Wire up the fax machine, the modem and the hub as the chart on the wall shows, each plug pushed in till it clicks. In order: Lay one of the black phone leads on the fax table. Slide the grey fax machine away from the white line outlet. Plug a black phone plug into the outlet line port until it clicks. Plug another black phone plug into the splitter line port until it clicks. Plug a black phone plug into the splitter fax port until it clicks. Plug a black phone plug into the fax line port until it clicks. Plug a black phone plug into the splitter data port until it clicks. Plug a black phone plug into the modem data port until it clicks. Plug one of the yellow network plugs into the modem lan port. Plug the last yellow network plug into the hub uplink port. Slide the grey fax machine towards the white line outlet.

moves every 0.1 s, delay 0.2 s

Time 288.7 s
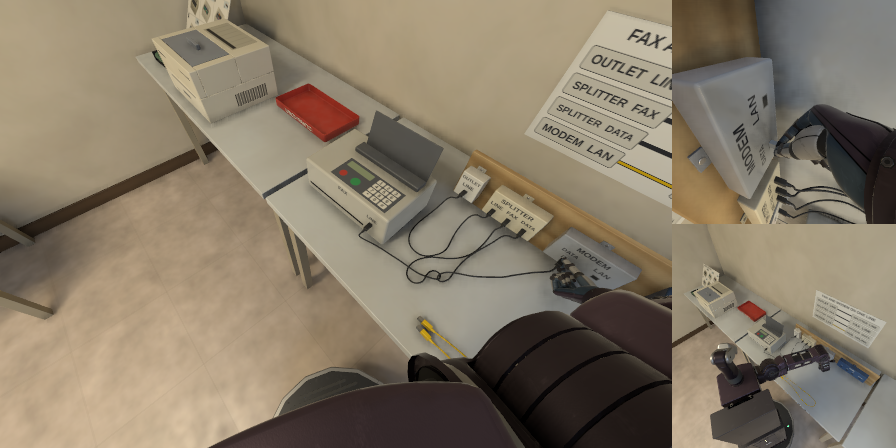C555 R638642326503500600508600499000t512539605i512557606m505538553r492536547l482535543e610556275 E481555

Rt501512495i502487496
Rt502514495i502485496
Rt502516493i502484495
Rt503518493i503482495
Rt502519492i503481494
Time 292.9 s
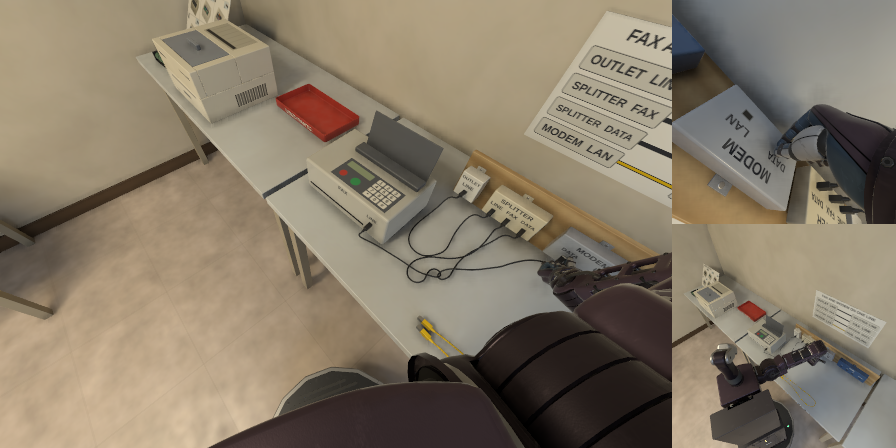C555 R640642326563506577495600496000t512539605i513550606m505537562r492533555l482533550e609551280 E481555

Ri501492499
Ri501492498
Rt501506498i501494498
Rt502514496i502488496m500500498r500501499l501500499
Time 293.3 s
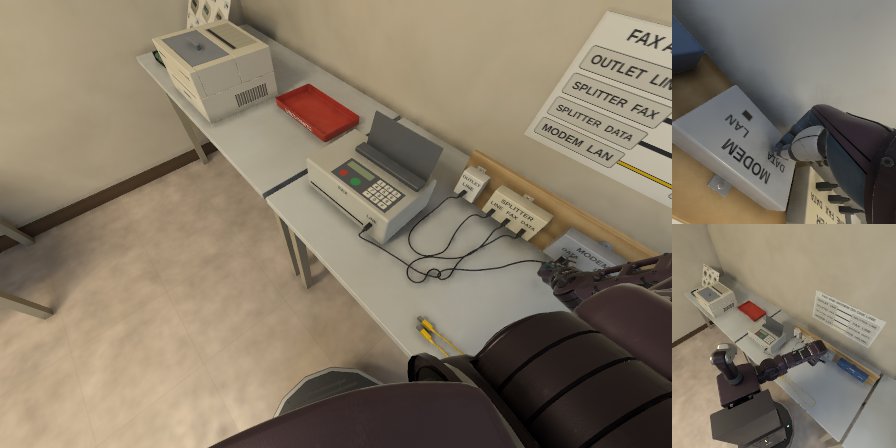C555 R640642326563506577495600496000t512537605i514547606m505537563r492533555l482533550e609551280 E481555

Rt503522492i504481492m500500497r500500498l501500498
Rt504525490i504479490r500500497
Rm500500497l500500498
Rt505525490r500500498l500500498
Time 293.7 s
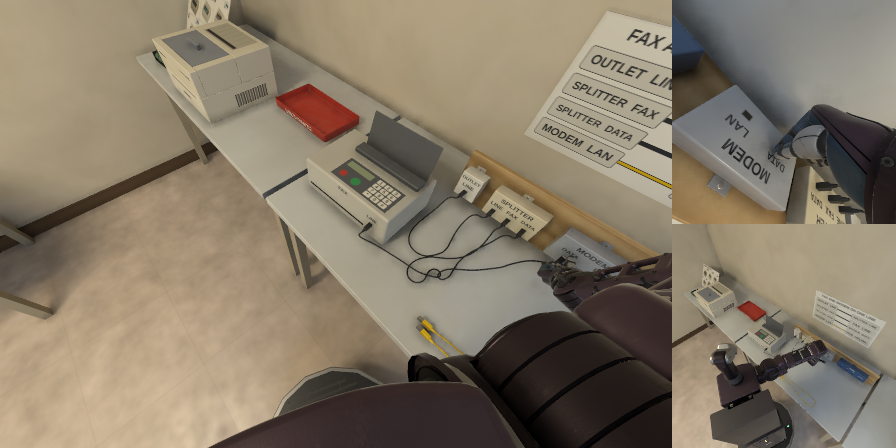C555 R640642326563506577495600496000t511536605i514543605m505537561r492533554l482533549e609551280 E481555

Rr500500498
Rm500500497r500500498l501500498
Rr500500498
Rr500500498l500500498
Rm501500497r500501498
Rl500500498
Rr500501498l500501498
hold
Rm500500498r500501498
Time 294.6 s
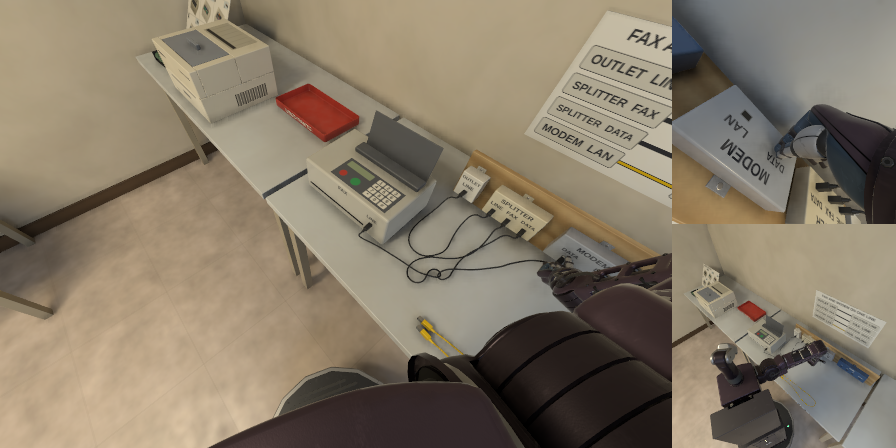C555 R640642326563506577495600496000t508539604i514543605m505539557r492534549l482534544e609551279 E481555

R500498502l500501500
hold
Rr500501499l500501500
hold
Rr500501499
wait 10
R500498499t507522491
R500498497t506515495i502487494m500499500r500499501l500499501
R500498497t505498499i500501499m500499501r500500503l500499502
Rt504486500i497513500m500498503r500499504l501497505
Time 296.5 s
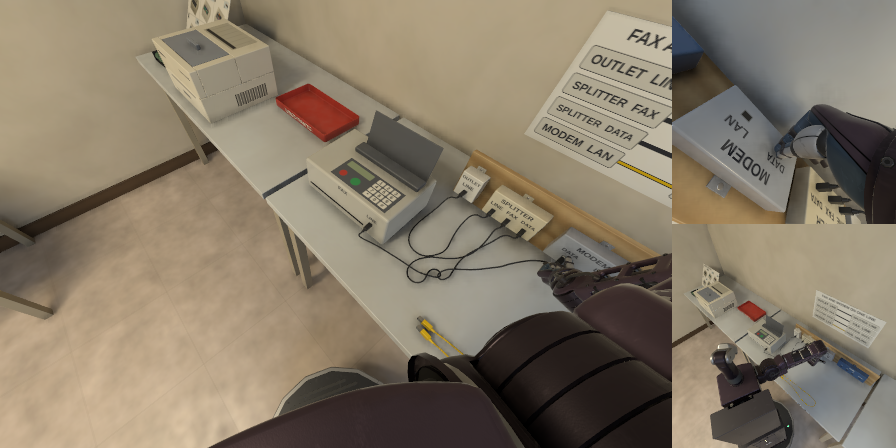C555 R640642326563506577495600496000t508539604i514543605m505540556r491536548l481535543e609551279 E481555

Rt503483500i496514500m500499504r500498506l501498505
Rm500499504
Rm500500501r500499504l500500502
Rm500499501r500500503
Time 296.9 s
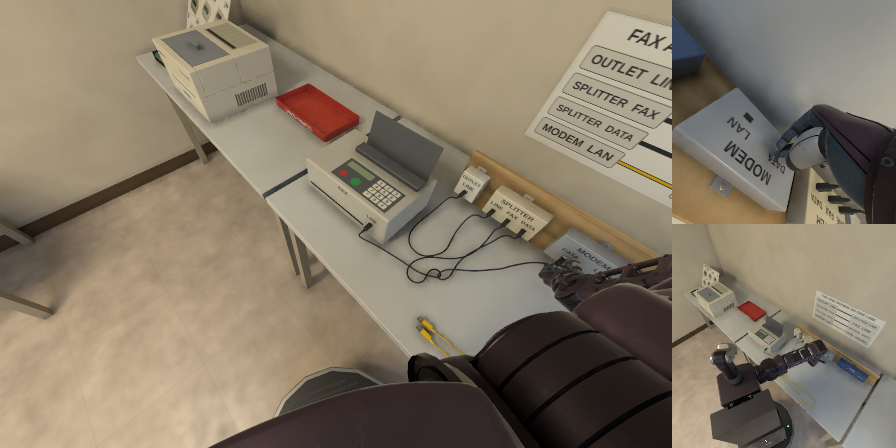C555 R640641325563506577495600496004t513529605i513552605m505538559r492535552l482532547e609550279 E481555

Rr500500503l500500501
R499501500
R497503499500499499500m500499501
R495506498501499499500
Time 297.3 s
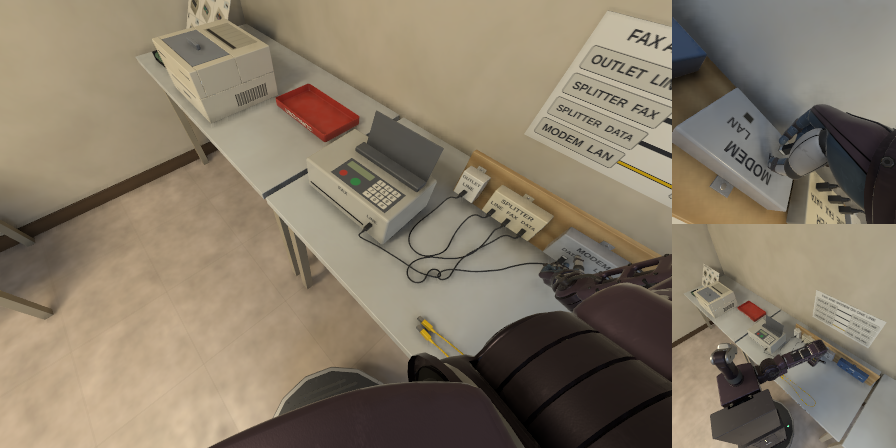C555 R641641325563506577495600496013t513522605i513557606m505537562r492533557l482532550e609550280 E481555

R494508497501498499500
R495507497501498499500r500500499
R496504498
Rr500500498
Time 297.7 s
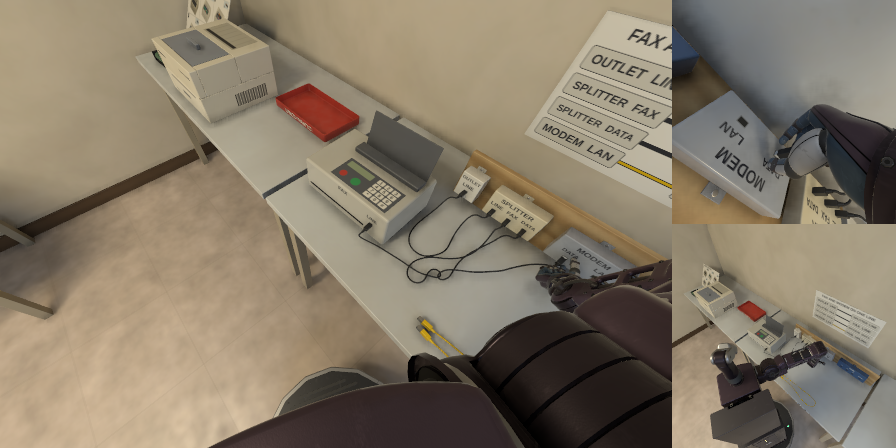C555 R639644324562505578496600497012t513522605i513557606m505536563r492533558l482532550e609552278 E481555

hold
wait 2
R496500502
R494500504
R492500505
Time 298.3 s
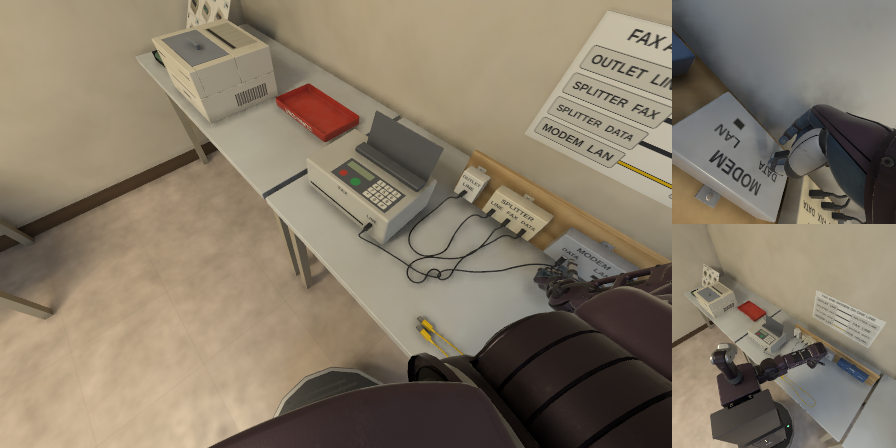C555 R639644324562504579497600497012t513522605i513557606m505536563r492533556l482532550e609554278 E481555

R492500505500499499500
hold
hold
R499499500
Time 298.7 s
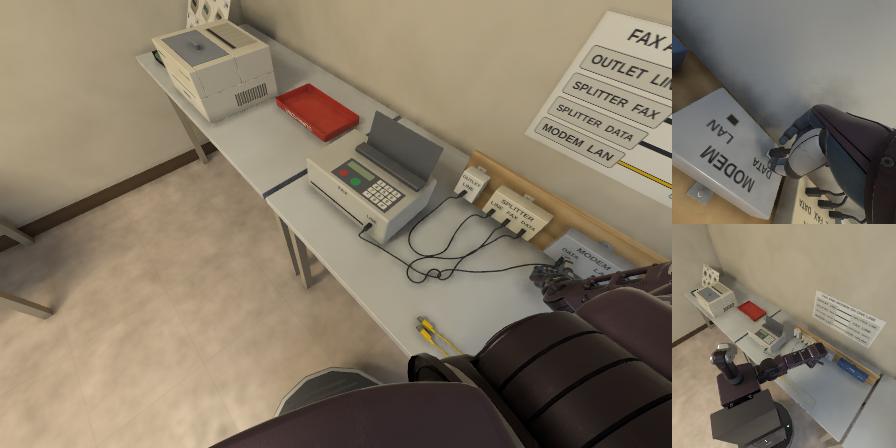C555 R636645325561504579497600497012t513522605i513557606m505536563r492533556l482532550e609555277 E481555

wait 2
Rt500505500i500494500
hold
Rt499505500i500494500
Rt500505500i501494500
Rt500505500i501494500
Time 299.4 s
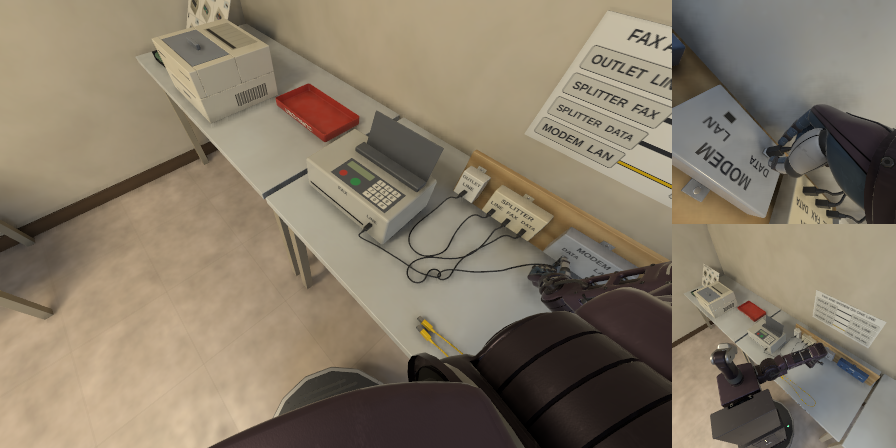C555 R636645326561504579497600497007t513525605i513553606m505536563r492533556l482532550e609555277 E481555

Rt500505500i501493500
Rt500502499i500496499
Rt501508497i502489496m500500499r500500499l500501499
Rt502516493i503483492m500500497r500500497l501500498
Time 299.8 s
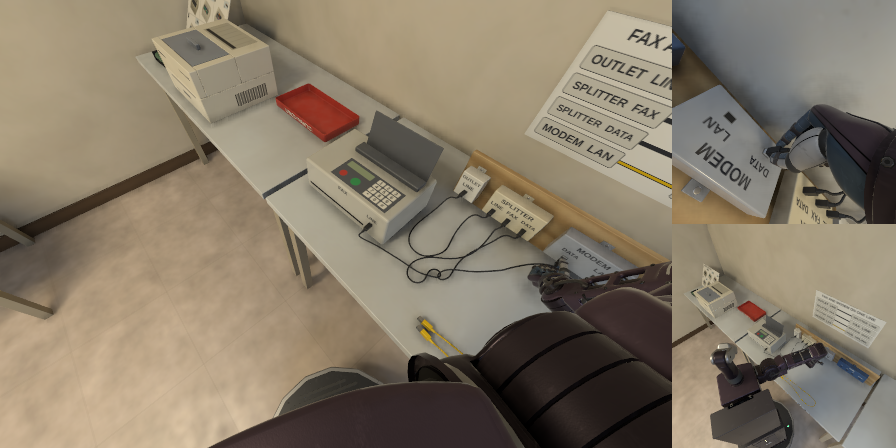C555 R636645326561504579497600497001t513529605i513549607m505536563r492533556l482532550e609555277 E481555

Rt502520492i503480491l501500498
Ri503481491m500500497r500500497l501500498
Rm500500497l501500498
Ri502480490r500500498
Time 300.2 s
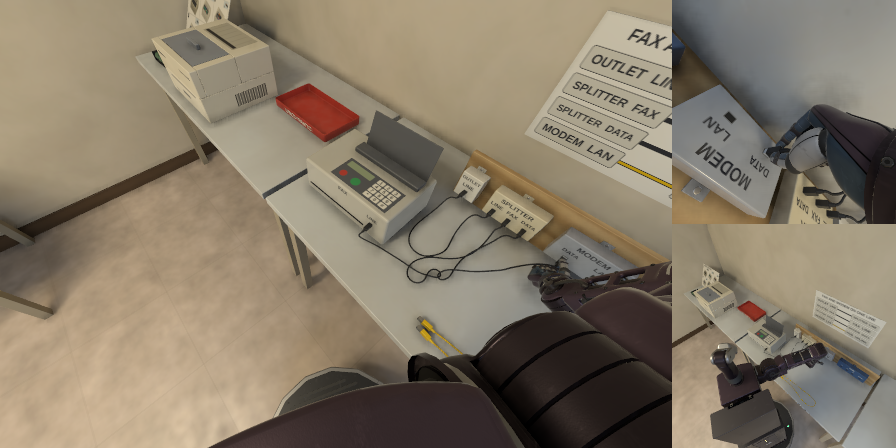C555 R636645326561504579497600497000t513530604i514547606m505536560r492533553l482533548e609555277 E481555

Rm500500497r500500498l500500498
hold
Ri503480491m500500497r500500498l500500498
R500499501500501501500
R501499502500502501500
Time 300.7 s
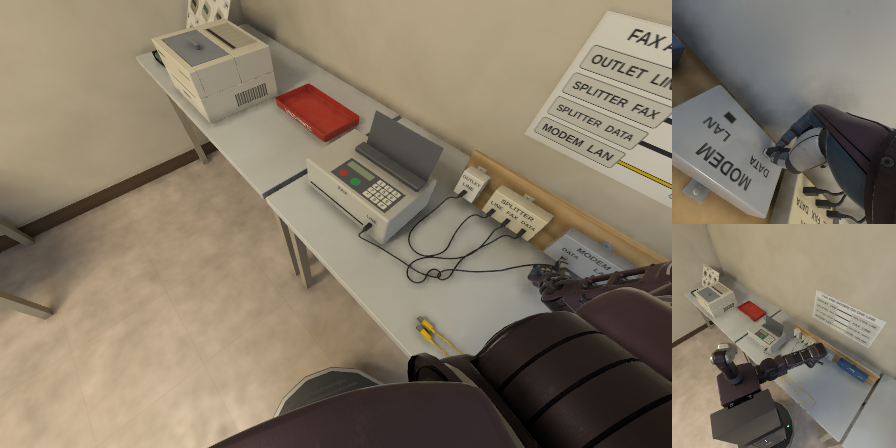C555 R636645326561504579497600497000t513530604i514547605m505536556r492533550l482533545e609555277 E481555

R502498503500503501500m500501499r500501498l500501499
R503498504500503501500
hold
R503499504500502500500
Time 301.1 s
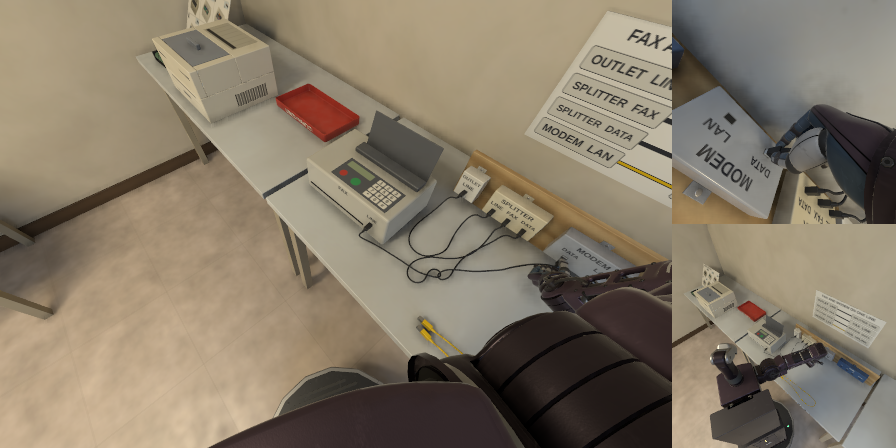C555 R636645326563505578496600497000t512530604i514547606m505537554r492534548l482533544e609555278 E481555

hold
Rm500500499r500501499l500501500
hold
R504498505499500500500t504527487i505473485
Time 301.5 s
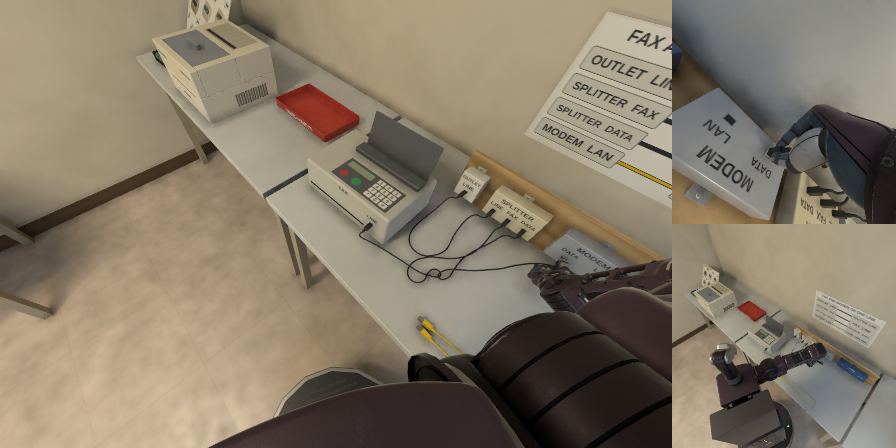C555 R637645326564506576495600497000t512530604i514547606m505537553r492535547l482534543e609555278 E481555

R506497506498500501500t505529486i506471483r499501500
R508496508498500502500t505529485i506470482
R509496509498500503500
R509497510498500503500
R510497511498500502500l500500499
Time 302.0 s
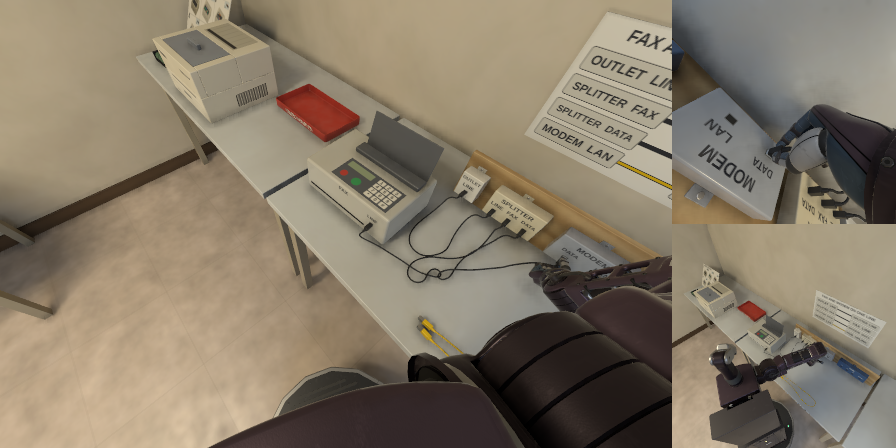C555 R638645327564509576492600494000t511532604i514547606m505537553r491535547l482535543e610553279 E481555

R510497511498500501500
R509497510
R506497508499500500500
R505497507500500500500
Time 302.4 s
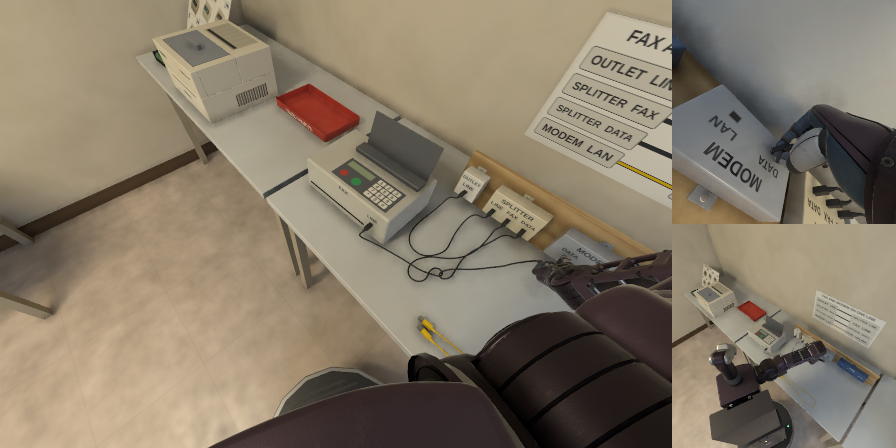C555 R639644328563514576489599491000t510532603i514548606m505537552r491536547l481535543e609552280 E481555

hold
hold
hold
R503498505
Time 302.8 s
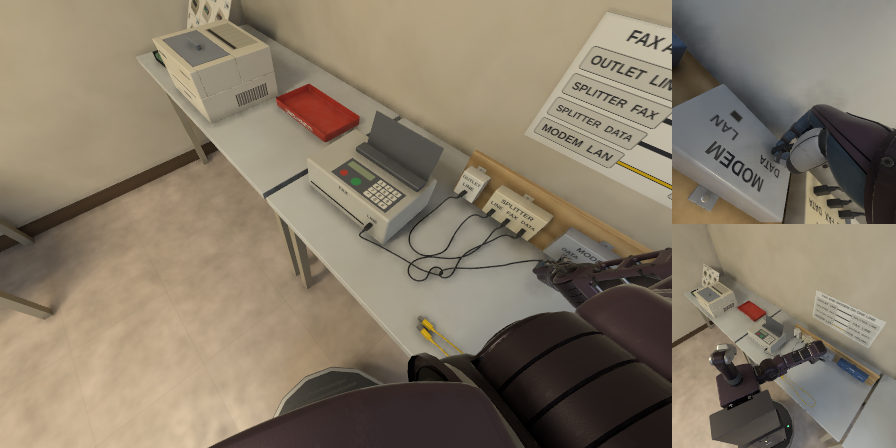C555 R640644328563515576488599490000t510533603i514548606m505538552r491536547l481535542e609551280 E481555

R501498503
R500499501
R498499500
R498499499
R497499499
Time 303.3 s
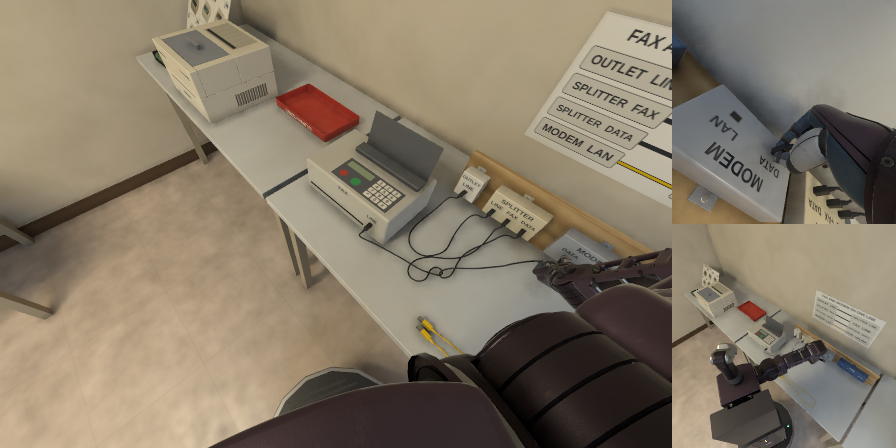C555 R639644328563515576488599491000t510532603i514548606m505538552r491536547l481535542e609551280 E481555

hold
hold
Rt506528486i506469482r500501500
Rt505519492i504478489m500500502r500500501l500500501
Rt503502499i501496497m500499506r500499503l500499502
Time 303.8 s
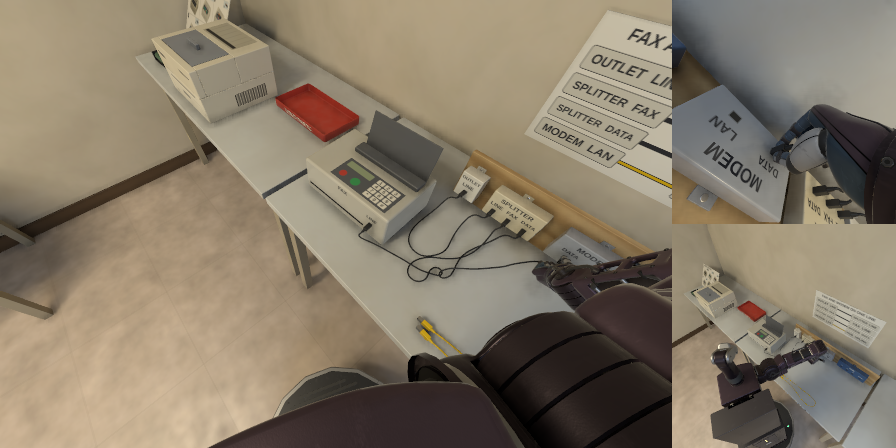C555 R638644327563514576488599491000t510532603i514548606m505538552r491536547l481535542e608551279 E481555

Rt502490501i499509500m500499508r500498507l501498505
Rt502488501i499511500m500500507l501498506
Rt502488501i499510500m500500505r500499505
Rt500495500i499505499m499500504l500500502
Rt500499500i500501500m499501504l500500501
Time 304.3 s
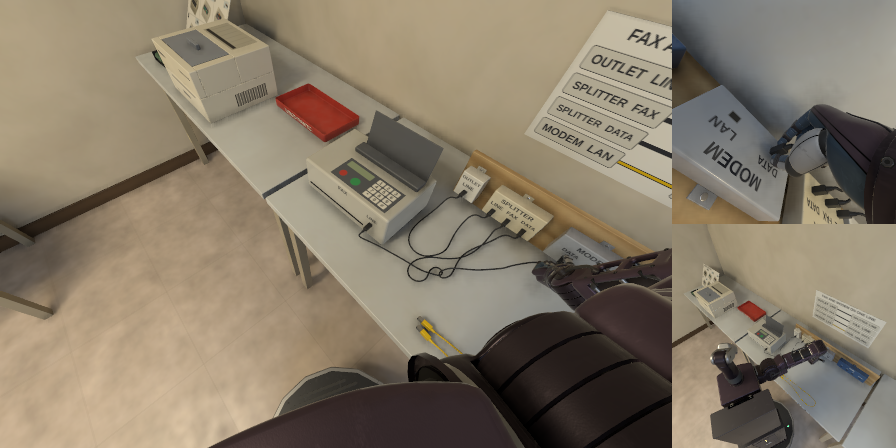C555 R638644327563514576489599491008t512525604i513555606m506536559r491534553l482533547e609550280 E481555

R499500499i500499500
R498500496m500502503
R497500491
R494500483
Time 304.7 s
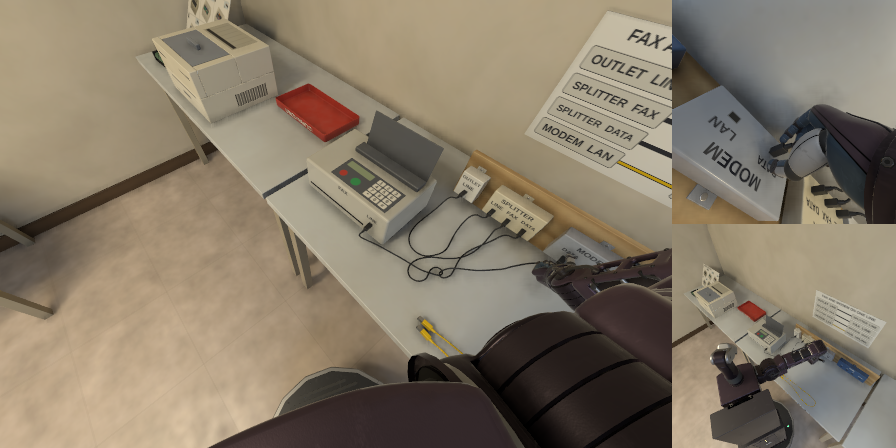C555 R638644327563515576488599491015t513520604i513560605m505536562r491534555l482532549e609550280 E481555

R492499477m500500499
R488492472497501499500
R485483472494501497500
R481467484490502496500m500499499
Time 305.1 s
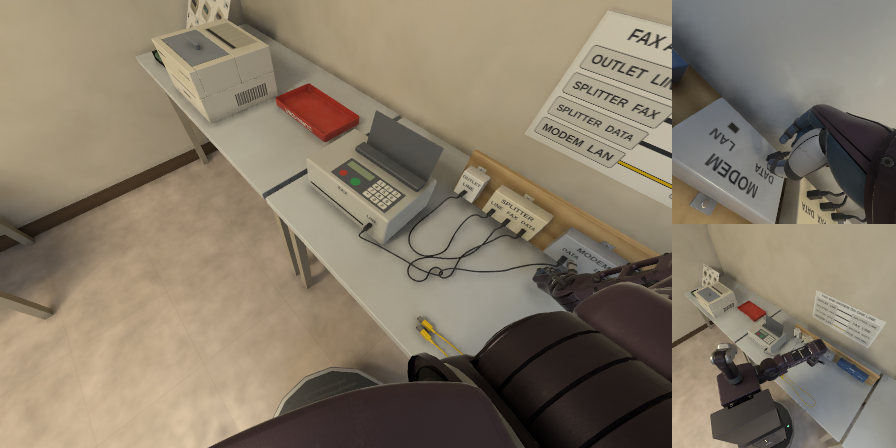C555 R636644321563515576488599491016t513520604i513559605m505537564r491534555l482532550e608549280 E481555

R478453500487503494500
R477444514483503493500
R476442521482503493500
R477443525481503493500
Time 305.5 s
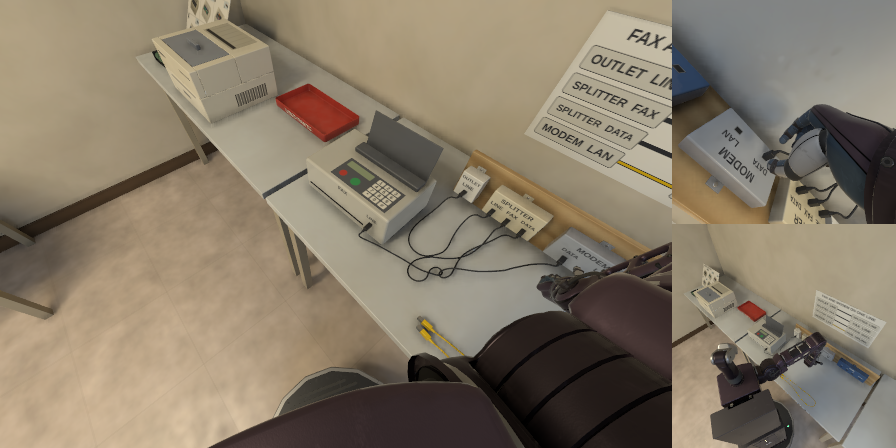C555 R631637314565519573491598482015t513520604i513559605m505537563r491534555l482532550e605536286 E481555

R478444527480504493500
R478445529479504493500
R478446529480505493500
R480449528481504493500
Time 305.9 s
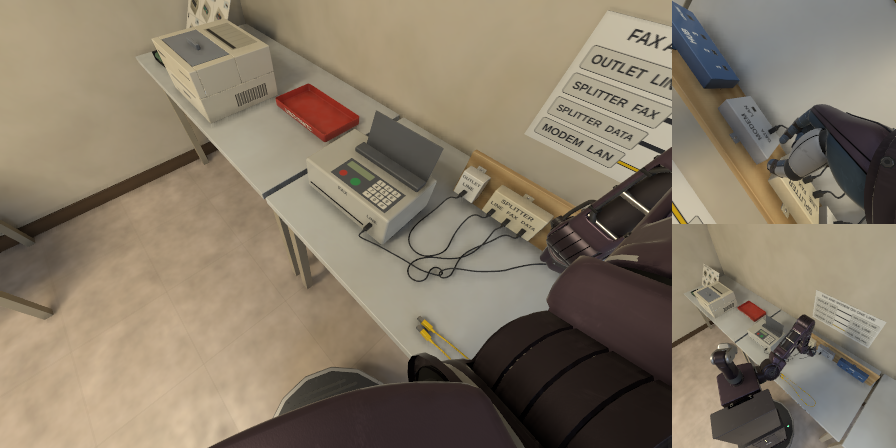C555 R623613322571530564500590457015t513520604i513559605m505536563r491534555l482532550e587513301 E481555

R481452528483504493500
R480453533483503494500e362564532
R476452536483502494500e398569515
R477449533480503494500e438547502
